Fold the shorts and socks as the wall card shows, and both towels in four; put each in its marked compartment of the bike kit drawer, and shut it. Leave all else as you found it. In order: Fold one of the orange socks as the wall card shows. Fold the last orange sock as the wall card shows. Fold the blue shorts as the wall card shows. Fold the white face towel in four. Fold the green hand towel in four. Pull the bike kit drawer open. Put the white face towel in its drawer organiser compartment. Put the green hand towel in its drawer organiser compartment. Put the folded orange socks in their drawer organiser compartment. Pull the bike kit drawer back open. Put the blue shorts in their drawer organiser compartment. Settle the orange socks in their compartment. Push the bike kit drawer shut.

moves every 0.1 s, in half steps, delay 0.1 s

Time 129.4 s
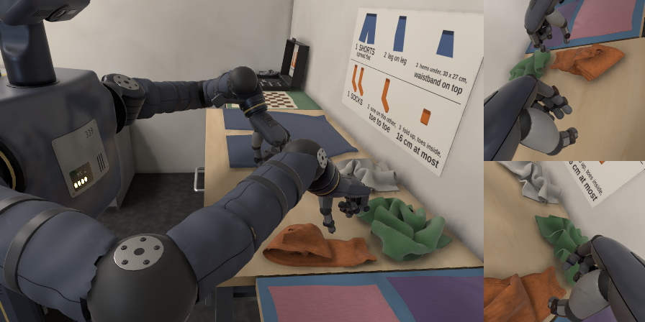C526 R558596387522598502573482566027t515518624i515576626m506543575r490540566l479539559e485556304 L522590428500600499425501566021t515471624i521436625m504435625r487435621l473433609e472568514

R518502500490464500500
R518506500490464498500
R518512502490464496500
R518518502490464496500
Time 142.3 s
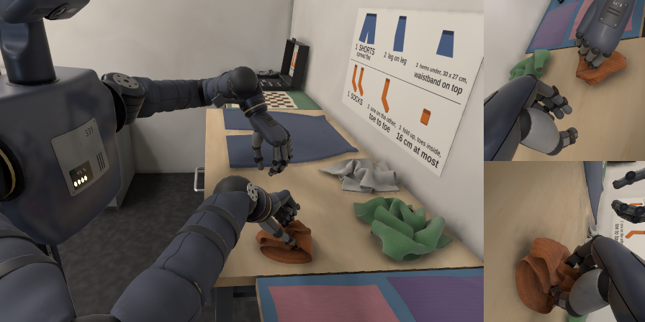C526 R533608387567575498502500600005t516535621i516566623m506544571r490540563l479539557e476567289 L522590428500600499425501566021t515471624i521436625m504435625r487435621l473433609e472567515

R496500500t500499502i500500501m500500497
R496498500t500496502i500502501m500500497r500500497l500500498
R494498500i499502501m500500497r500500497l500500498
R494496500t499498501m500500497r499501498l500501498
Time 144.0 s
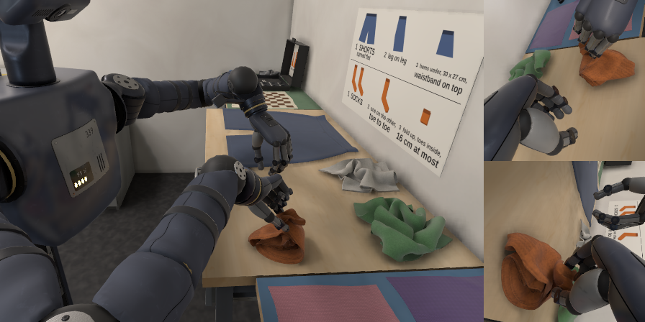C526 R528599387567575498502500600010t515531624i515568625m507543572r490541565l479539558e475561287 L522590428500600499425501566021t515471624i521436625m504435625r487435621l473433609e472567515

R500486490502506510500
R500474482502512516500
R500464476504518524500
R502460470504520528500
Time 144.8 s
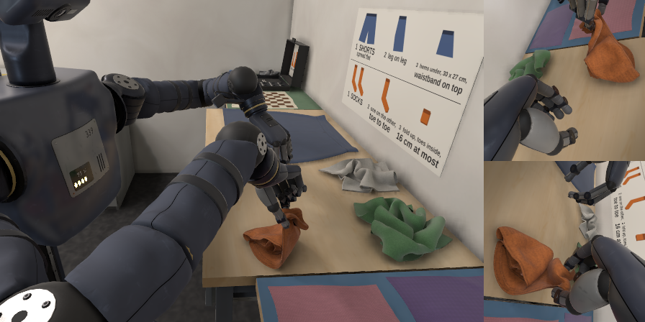C526 R528588376539591491524499597010t515531624i515568625m507543573r490541565l479539559e473552285 L522590428500600499425501566021t515471624i521436625m504435625r487435621l473433609e472567515

R500478462508524522500
R500478460510528520500t500492500i500502500m500500502r500500501l500500501
R500480458510528520500t500486500i500508500e480484478
R502484456510526520500
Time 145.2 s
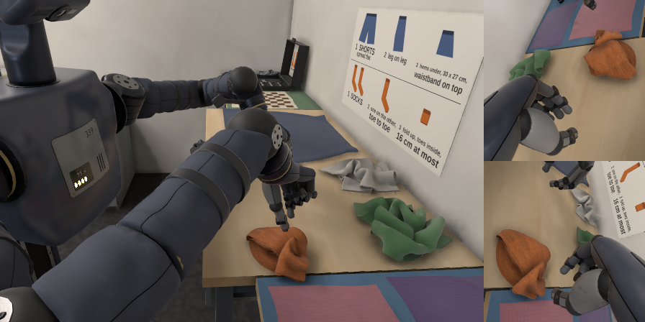C526 R527583368521597492542498591014t515528624i515569625m507543574r490541565l478539559e471550281 L522590428500600499425501566021t515471624i521436625m504435625r487435621l473433609e472567515

R502486456510526518500
R500488456510526518500
R500490458508524516500
R502494466506520514500
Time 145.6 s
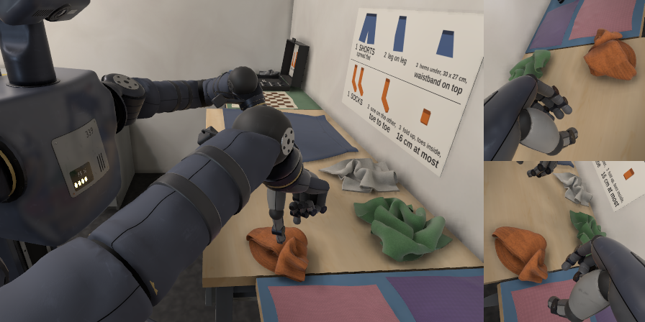C526 R527580358507600497559499581027t515518624i515576625m507543575r490541566l478539560e466548276 L522590428500600499425501566021t515471624i521436625m504435625r487435621l473433609e472567515

R500496474504514510500
R500498484504508506500
hold
hold
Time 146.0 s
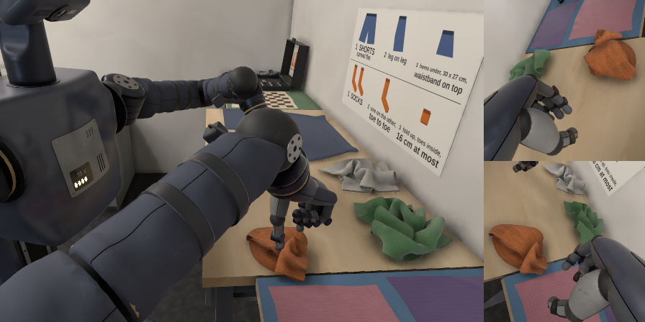C526 R526580354500600500566500575028t515517624i515576625m507543575r490541566l478539560e463549274 L522590428500600499425501566021t515471624i521436625m504435625r487435621l473433609e472567515

hold
R508508512498498500500
R518520524498494500500
R526532536500492500500
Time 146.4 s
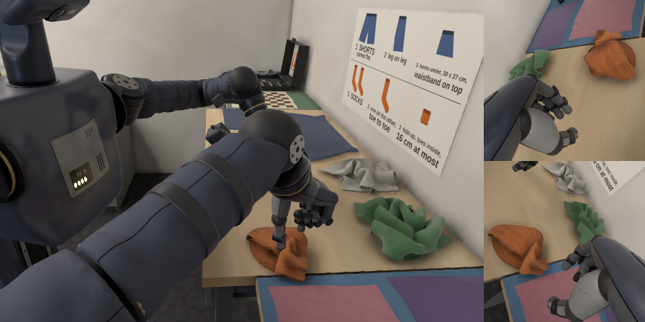C526 R528581355500600500565500576028t515517624i515576625m507543575r490541566l478539560e464549274 L522590428500600499425501566021t515471624i521436625m504435625r487435621l473433609e472567515

R530540542500490500500
R528546540500490500500
R524548534500490500500
R518550526500490498500e518520522
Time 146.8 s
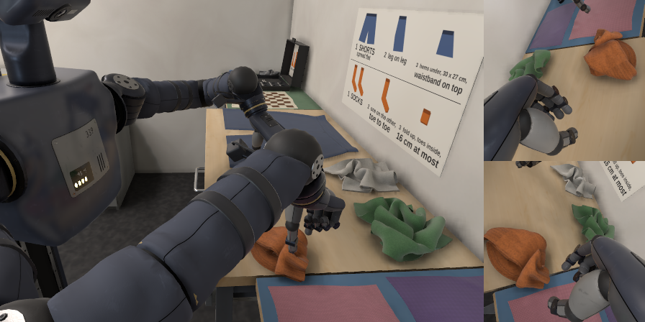C526 R534591364499600499559501581028t515517624i515576625m507543575r490541566l478539560e472554283 L522590429500600499425501566021t515471624i521436625m504435625r487435621l473433609e472567515

R512552518500490498500
R508552510500492500500
R502554504500494500500
R500554500
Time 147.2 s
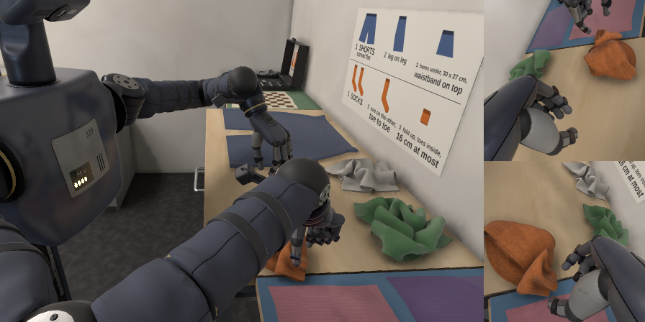C526 R536601367499600499554501584028t515517624i515576625m507543575r490541566l478539560e474558286 L522590428500600499425501566021t515471624i521436625m504435625r487435621l473433609e472567515

R498550498
R500540498
R500528500
R500516500
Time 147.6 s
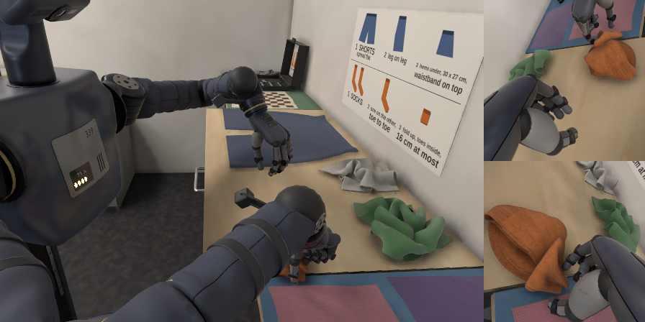C526 R536611367500600499553501585028t515517624i515576625m507543575r490541566l478539560e474564286 L522590428500600499425501566021t515471624i521436625m504435625r487435621l473433609e472567515

R500504500
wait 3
Rt500503500i500498500
Rt500505500i500495500
Rt500505500
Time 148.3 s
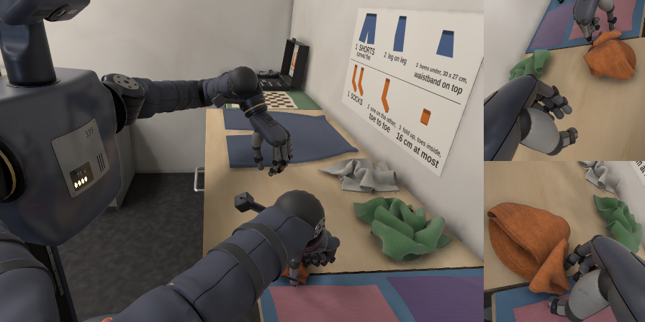C526 R536613367500600499553501585026t515519624i515575625m507543575r490541566l478539560e473565286 L522590428500600499425501566021t515471624i521436625m504435625r487435621l473433609e472567515

Rt500504500i500496500
Rt500503500i500496500
Rt500503500i500496500
Rt500503500i500495500
Rt500504500i500495500
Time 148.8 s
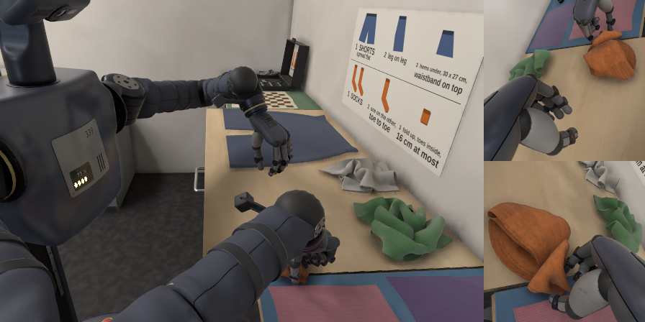C526 R536613367500600499553501585017t515524624i515569625m507543575r490541566l478539560e473565286 L522590428500600499425501566021t515471624i521436625m504435625r487435621l473433609e472567515

Ri500495500
Rt500504500i500495500
Rt500504500i500495500
Ri500495500
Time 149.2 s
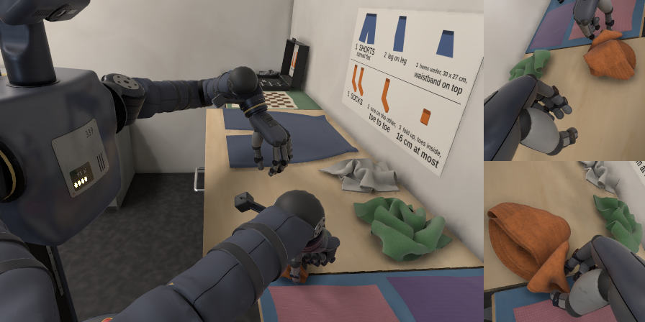C526 R536613367500600499553501585011t515528624i516563626m507543575r490541566l478539560e473565286 L522590428500600499425501566021t515471624i521436625m504435625r487435621l473433609e472567515

Rt499504500i500495500
Rt500504500i501494500
Rt500504500i501494500
Rt500504500i501494500
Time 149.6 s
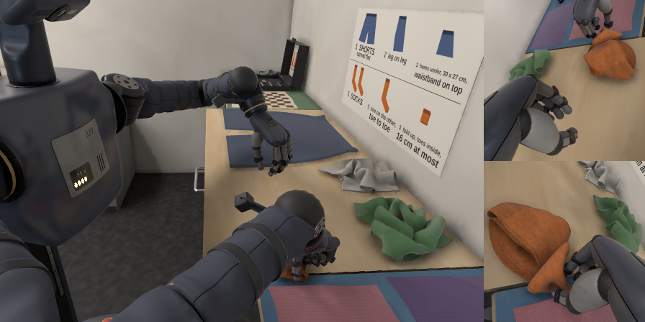C526 R536613367500600499553501585003t515532624i516558626m507543575r490541566l478539560e473565286 L522590428500600499425501566021t515471624i521436625m504435625r487435621l473433609e472567515

Rt500504500i501494499
Rt500505500i501493498
Rt500506500
Rt500507499
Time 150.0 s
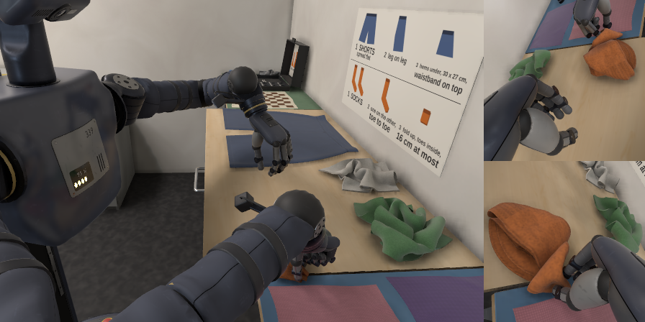C526 R536613367500600499553501585000t515535625i517553626m507543575r490541566l478539560e473565286 L522590428500600499425501566021t515471624i521436625m504435625r487435621l473433609e472567515

Rt500506498
Rt502518494i503484494m500500498r500500498l501500498
Rt503528488i505473487m500500497r500500497
Rt504532485i505468483m500500497l501500497
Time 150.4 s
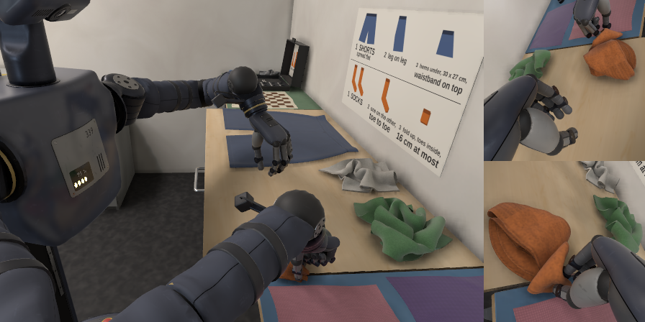C526 R536613367500600499553501585000t515537625i519552626m507543573r490541564l479539558e473565286 L522590428500600499425501566021t515471624i521436625m504435625r487435621l473433609e472567515

Rm500500497r500500497
Rm500500497r500500497l501500498
Rm500500497l500500498
Rm500500497r500500497l500500498
Rm500500497l500500498
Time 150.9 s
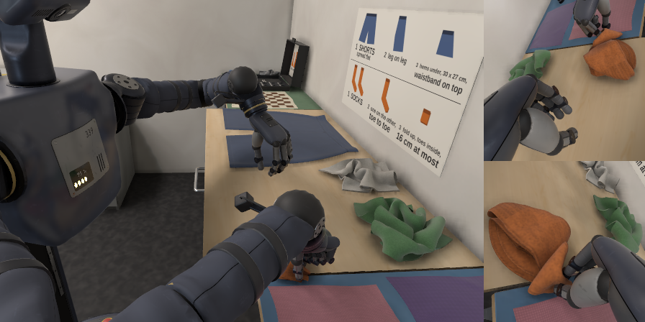C526 R536613367500600499553501585000t514537625i517552626m507544569r490540561l479539555e473565286 L522590428500600499425501566021t515471624i521436625m504435625r487435621l473433609e472567515

Rm500500497r500501497l500501498
R500496500500500498500m500500497l500501498
R500488502498500496500m500500497l500501498
R500480504496500494500m500501498r499501498e504480502
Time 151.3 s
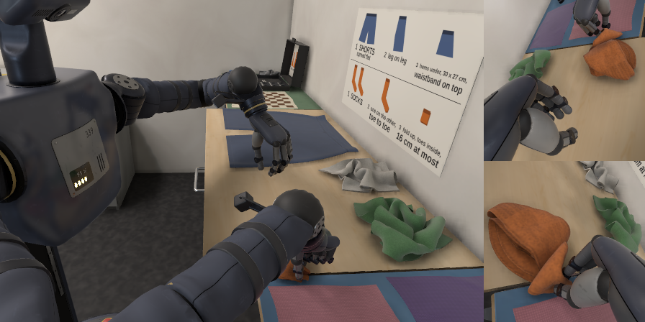C526 R536612367501600499553500585000t514537625i517552626m507544565r490541558l479540553e473565286 L522590428500600499425501566021t515471624i521436625m504435625r487435621l473433609e472567515

R500474506494500490500l500501499
R498474508494500490500m500501499
R498474510494500490500r500501499
R498476510494500490500
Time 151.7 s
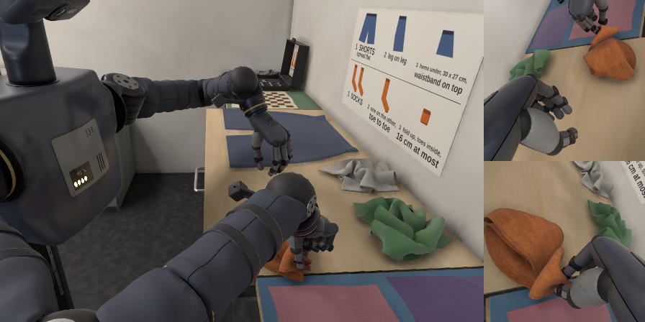C526 R537607368507600495553501585000t514537625i517552626m507545563r490542556l478541551e474561286 L522590428500600499425501566021t515471624i521436625m504435625r487435621l473433609e472567515

R496476512494500488500
R494476514492500488500
R490476516492500488500
R488478518492500488500
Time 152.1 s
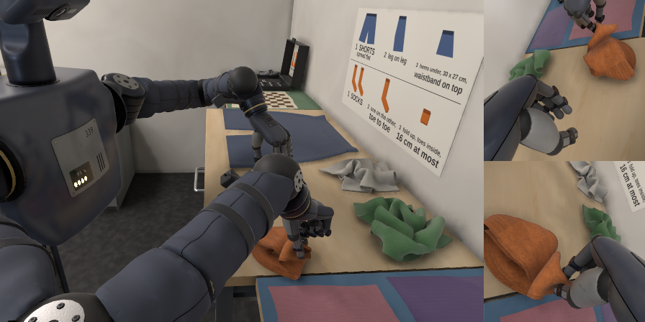C526 R536601371516598489554500584000t514537625i517552626m507545563r490543556l478542551e475557287 L522590428500600499425501566021t515471624i521436625m504435625r487435621l473433609e472567515

R486480518492500488500
R484482520492500488500
R482488520492500488500
R482494520492498488500e508484514
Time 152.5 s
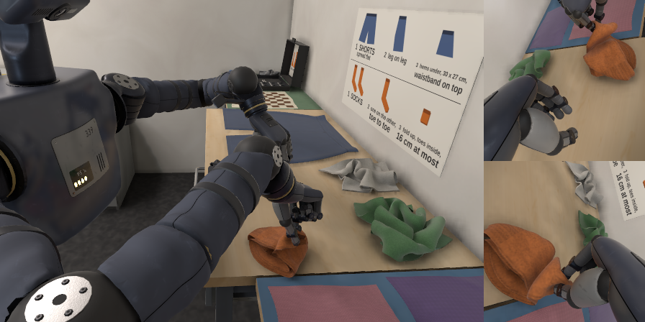C526 R533597375525595483554501584000t514537625i517552626m507545563r490543556l478542551e476554289 L522590428500600499425501566021t515471624i521436625m504435625r487435621l473433609e472567515

R484496520492498488500e508484514
R482502520492500488500
R480504522494500488500
R478504522494500488500
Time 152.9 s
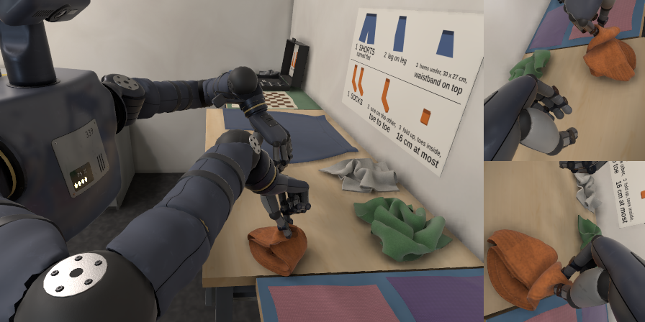C526 R530597379534592478553501585000t514537625i517552626m507545563r490543556l478542551e478551291 L522590428500600499425501566021t515471624i521436625m504435625r487435621l473433609e472567514

R476506520492500488500
R476508520492500488500
R480510518492500488500
R482512516494500490500
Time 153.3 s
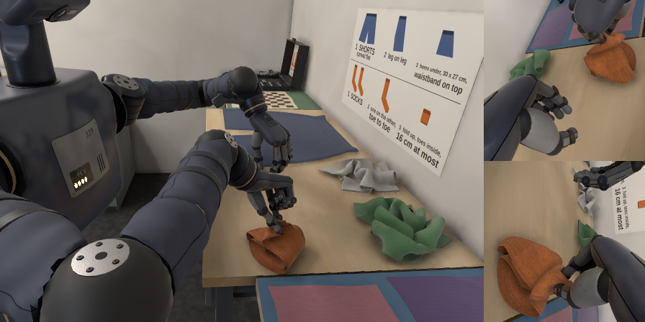C526 R525598384543586472553500585000t514537625i517552626m507545563r490543556l478542551e481551297 L522590428500600499425501566021t515471624i521436625m504435625r487435621l473433609e472567514

R482514514494500492500
R482516512494500492500
R484520512494500492500
R486522510496500492500
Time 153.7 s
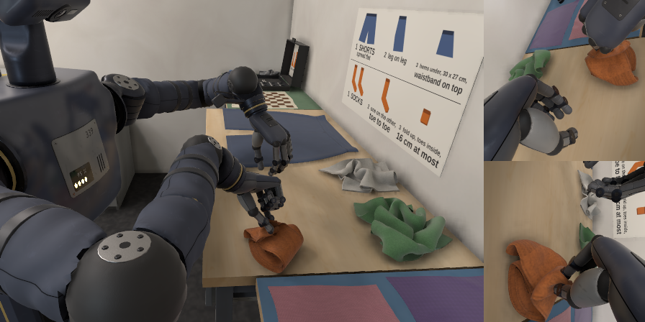C526 R522601386548582469554501584000t514537625i517552626m507545563r490543556l478542551e483552300 L522590428500600499425501566021t515471624i521436625m504435625r487435621l473433609e472567514

R488522508496500494500
R492518504496500496500
R494514504498500496500e506502510
R496508502
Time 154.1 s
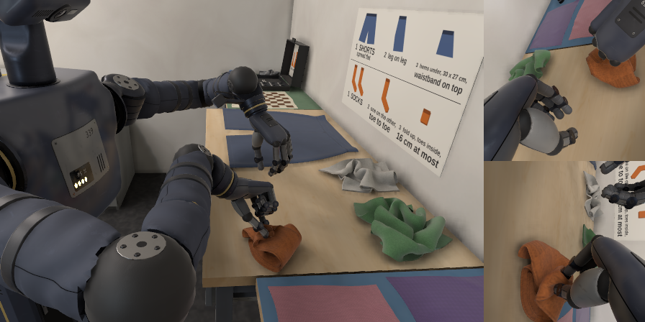C526 R520605388551579467553501585000t514537625i517552626m507545563r490543556l478542551e484555303 L522590428500600499425501566021t515471624i521436625m504435625r487435621l473433609e472567514

hold
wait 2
Rt504526488i504475487m500500501r500500501
Rt502507496i500497498m500499505r500499502l500499501
Rt501487500i498518500m500499506r500498505l501498505
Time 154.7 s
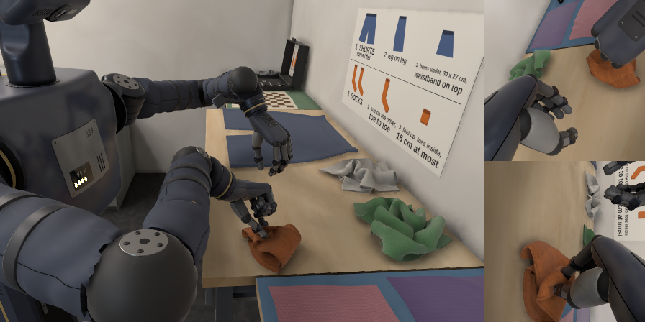C526 R519606388552579467554500584000t514537625i517552626m507545563r490543556l478542551e484555303 L522590428500600499425501566021t515471624i521436625m504435625r487435621l473433609e472567515

Rt501480500i498522500m500498508r500498509l501498508
Rt501477500i499522499m500500506r500499507
Rt500488500i499513499m500500505
Rt500497500i500504500r500500502
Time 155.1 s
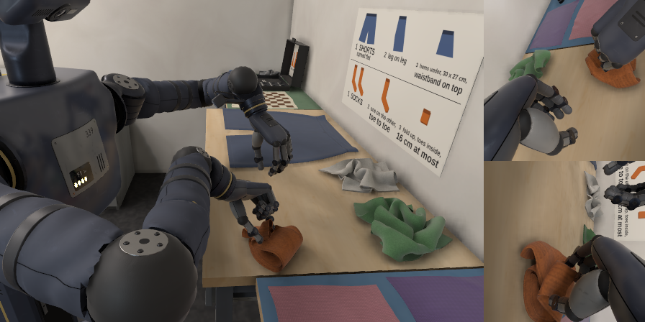C526 R519606388552579467554500584026t515518624i515574625m507543572r490540565l479539559e484555303 L522590428500600499425501566021t515471624i521436625m504435625r487435621l473433609e472567515

hold
hold
hold
hold
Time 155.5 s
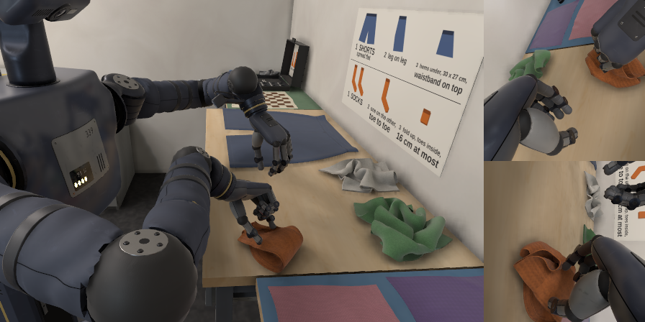C526 R519606388552579467554500584028t515517624i515576625m507543574r490540566l479539559e484555303 L522590428500600499425501566021t515471624i521436625m504435625r487435621l473433609e472567515

hold
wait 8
R490496508
R480486514
R480466514506500510500
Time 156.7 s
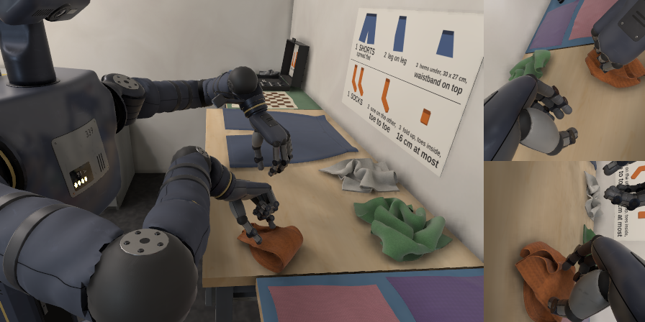C526 R519606388552579467554500584028t515517624i515576626m507543574r490540566l479539559e485555304 L522590428500600499425501566021t515471624i521436625m504435625r487435621l473433609e472567515

R486448510512500520500
R496440502516502524500
R502440494516502526500
R512440482516504526500
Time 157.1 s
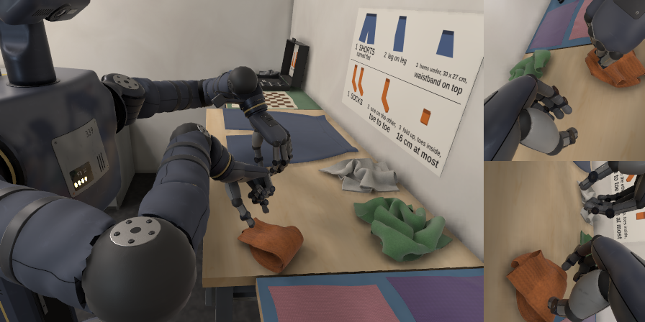C526 R515596391542587473554500584028t515517624i515576626m507543574r490540566l479539559e484551303 L522590429500600499425501566021t515471624i521436625m504435625r487435621l473433609e472567515

R520442468516506524500
R524448456516506522500e474486452
R526456448516506522500e472490452
R524468446514506520500
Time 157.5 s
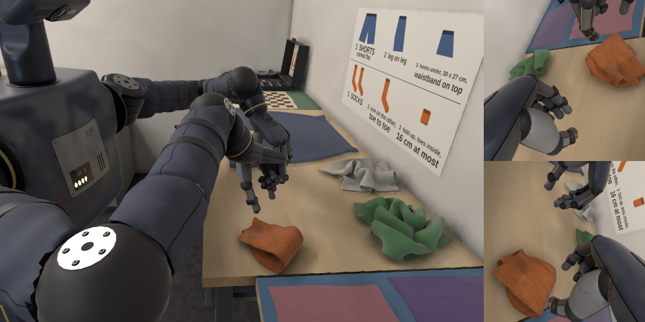C526 R518584385524595483557500582028t515517624i515576626m507543574r490540566l479539559e479547294 L522590429500600499425501566021t515471624i521436625m504435625r487435621l473433609e472567515

R520480448512506518500
R518488448510506514500
R518490446508506510500
R516492440508506510500
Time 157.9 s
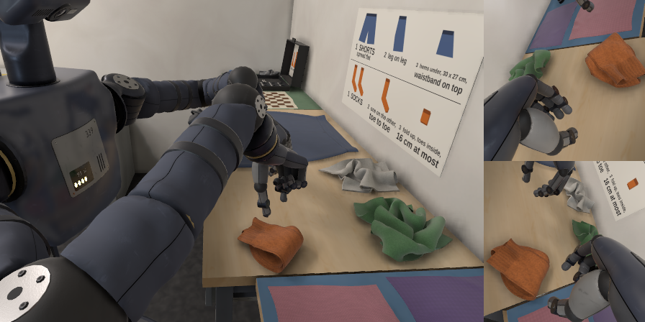C526 R522579374511599492560500580028t515517624i515576626m507543574r490540566l479539559e474548285 L522590428500600499425501566021t515471624i521436625m504435625r487435621l473433609e472567515

R514494438506506510500
R514496440506506510500
R512496446506506508500
R508500456504504506500
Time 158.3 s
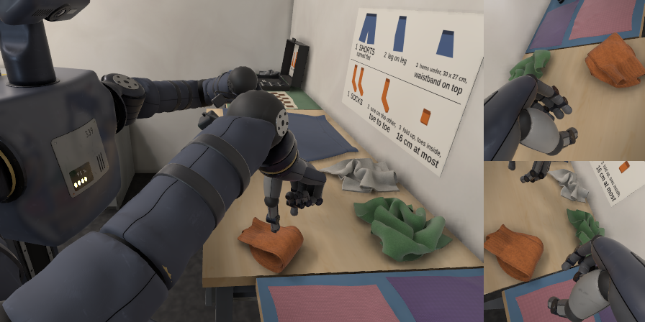C526 R525578361503600497564500577028t515517624i515576626m507543574r490540566l479539559e468551278 L522590428500600499425501566021t515471624i521436625m504435625r487435621l473433609e472567515

R504500468502502504500
R502498484502502502500
hold
hold
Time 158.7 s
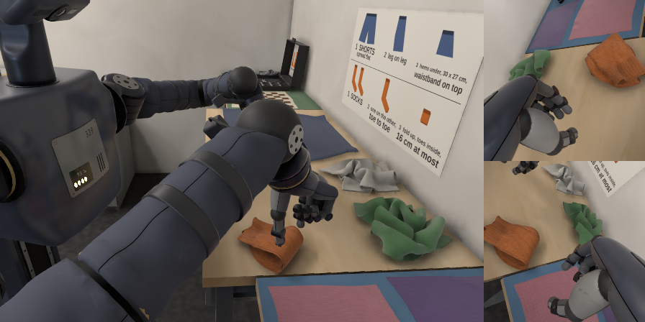C526 R526577354500600500566500575028t515517624i515576626m507543574r490540566l479539559e465552275 L522590428500600499425501566021t515471624i521436625m504435625r487435621l473433609e472567515

hold
R500500500
R500496500e498490498 L500496500
R500486500e500478500 L500484500e500484500
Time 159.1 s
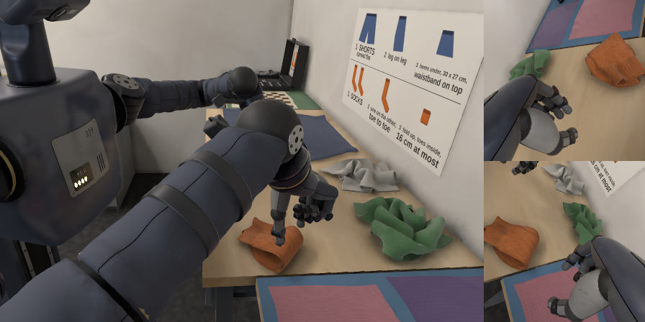C526 R526577354500600500566500575028t515517624i515576626m507543574r490540566l479539559e465552275 L522590428500600499425501566021t515471624i521436625m504435625r487435621l473433609e472567515

R500470500e500466500 L500470500e502472500
R500456500e502462502 L498456500e504466498
R500450500e502460502 L498452500e504462498
R500462500e500464500 L500464500e502464498
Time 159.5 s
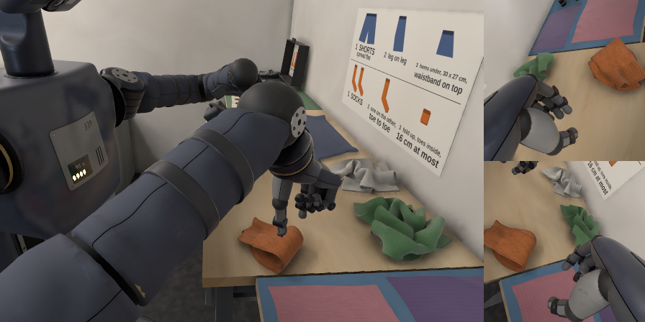C526 R527570354500600500566500575028t515517624i515576626m507543574r490540566l479539559e465543275 L522582428500600499425501566021t515471624i521436625m504435625r487435621l473433609e473560514

R500468500e500468500 L500468500e500468500
R500468500e500468500 L500468500e500468500
R500468500e500468500 L500468500e500468500
R498470500e500470500 L500468500e500468500
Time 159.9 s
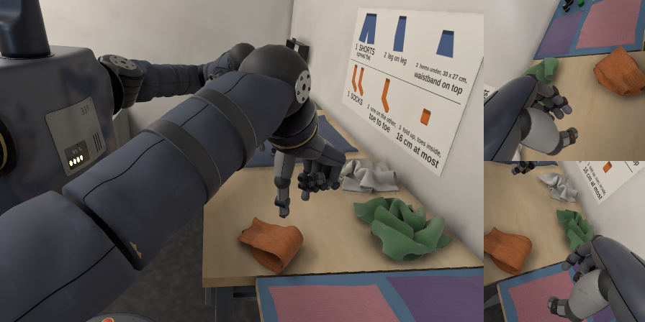C526 R527563354500600500566500575028t515517624i515576626m507543574r490540566l479539559e465538275 L522575428500600499425501566021t515471624i521436625m504435625r487435621l473433609e473554514

R498468500e500468500 L500468500e500468500
R500468500e500468500 L500468500e500468500
R500470500e500468500 L500470500e500468500
R500478500e500474498 L500478500e496472500
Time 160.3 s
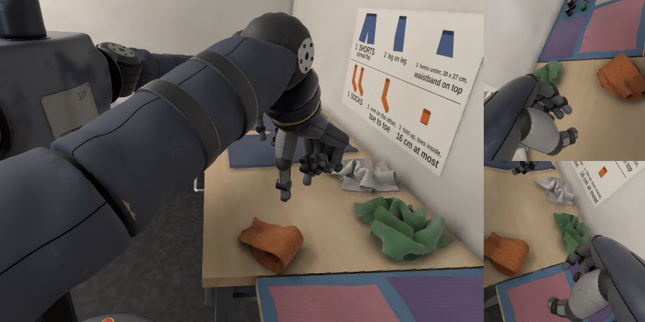C526 R526556354500600500566500575028t515517624i515576626m507543574r490540566l479539559e465531275 L522568428500600499425501566021t515471624i521436625m504435625r487435621l473433609e473547514

Re498484498 Le496482500
hold
hold
hold
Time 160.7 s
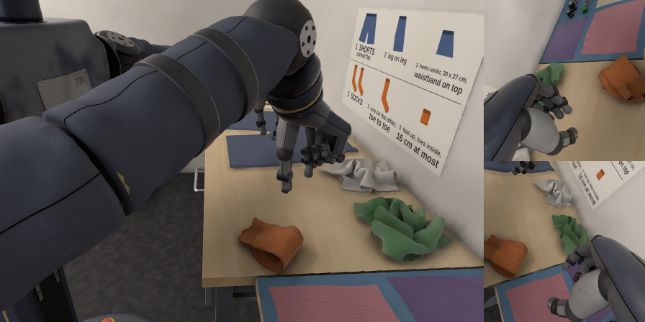C526 R526554354500600500566500575028t515517624i515576626m507543574r490540566l479539559e464527275 L522566428500600499425501566021t515471624i521436625m504435625r487435621l473433609e472543514

hold
B500500501
B500500505
B500500511
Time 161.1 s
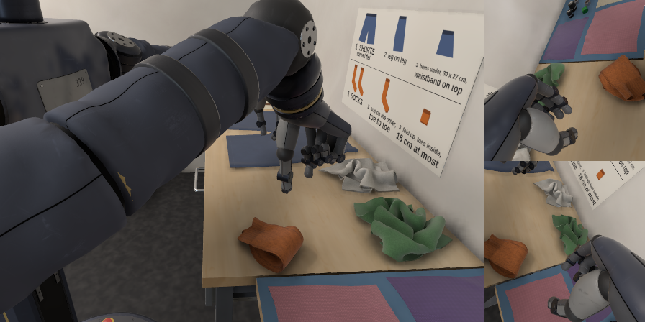C526 R526554354500600500566500575028t515517624i515576626m507543574r490540566l479539559e464527275 L522566429500600499425501566021t515471624i521436625m504435625r487435621l473433609e472543514

B500500519
B500500525
L500500504 B500500532
R500500502 B500500538
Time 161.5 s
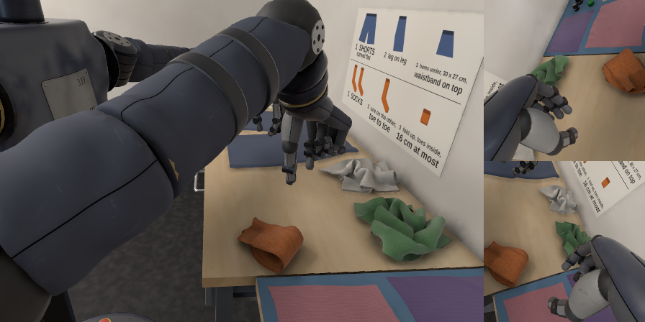C526 R529554362500600500561500579028t515517624i515576626m507543574r490540566l479539559e470527278 L519566436500600499421501561021t515471624i521436625m504435625r487435621l473433609e466543518

B500500543
R500500502 B500500548
B500500554
L498500502 B500500560
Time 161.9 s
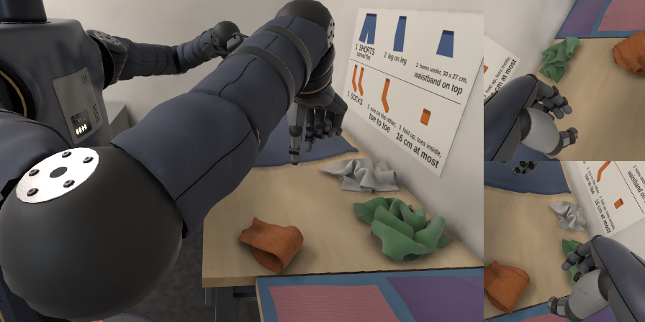C526 R532554380500600500550500587028t515517624i515576626m507543574r490540566l479539559e485527288 L512566452500600499413501549021t515471624i521436625m504435625r487435621l473433609e449543525

B500500564
B500500568
R499498502 B500500572
B500500575
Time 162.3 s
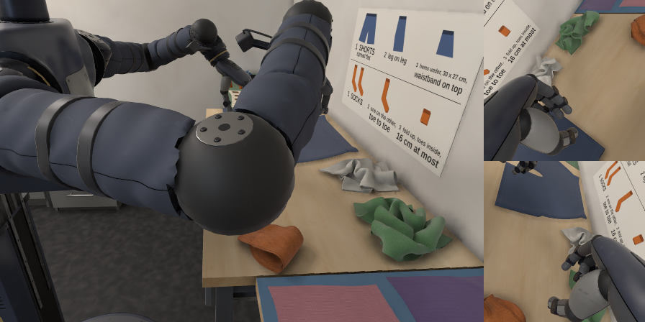C526 R532554406500600500531500595028t515517624i515576626m507543574r490540566l479539559e503527306 L498566473500600499405501531021t515471624i521436625m504435625r487435621l473433609e423543532

B500500578
B500500580
B500500582
B500500584
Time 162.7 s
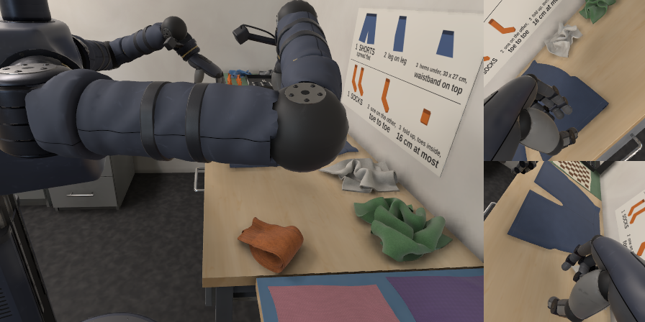C526 R525554437500600500508500600028t515517624i515576626m507543574r490540566l479539559e521527333 L477566494501600500400501508021t515471624i521436625m504435625r487435621l473433609e389543533

B500500585
B500500585
B500500584
B500500583
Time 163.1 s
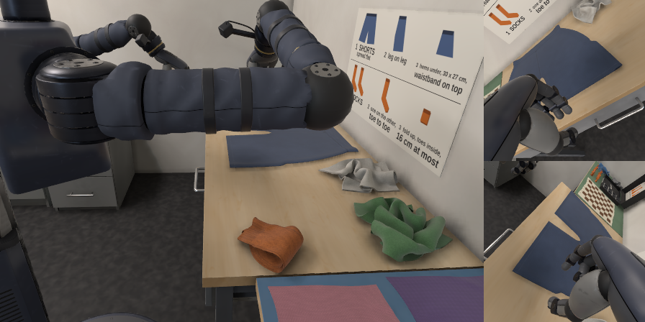C526 R507554471500600500479500598028t515517624i515576626m507543574r490540566l479539559e534527374 L445566512501600500402501479021t515471624i521436625m504435625r487435621l473433609e346543523

R499500498 B500500582
B500500580
B500500578
B500500575
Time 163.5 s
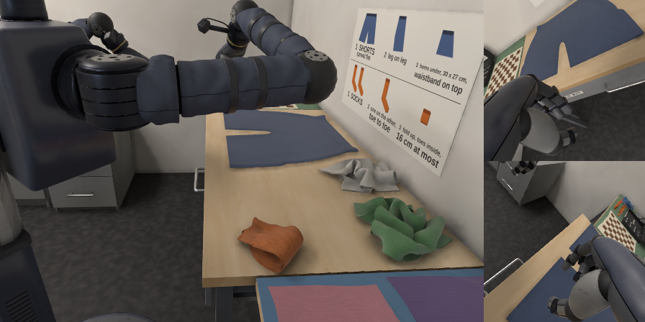C526 R485554495500600500456500590028t515517624i515576626m507543574r490540566l479539559e535527407 L415566519501600500410501456021t515471624i521436625m504435625r487435621l473433609e316543505

B500500571
B500500567
B500500563
B500500558
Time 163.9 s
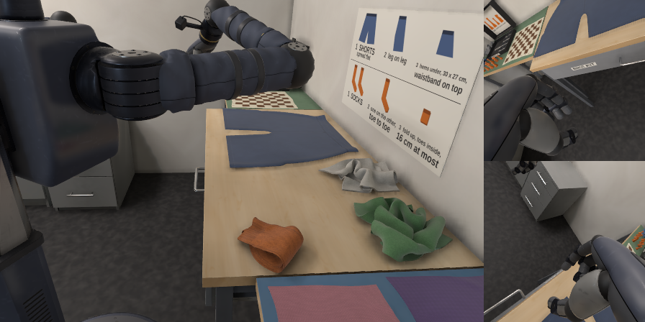C526 R465554508500600500440500580028t515517624i515576626m507543574r490540566l479539559e531527428 L391566519501600500420501440021t515471624i521436625m504435625r487435621l473433609e299543490

B500500553
B500500548
B500500542
R504500498 B500500536
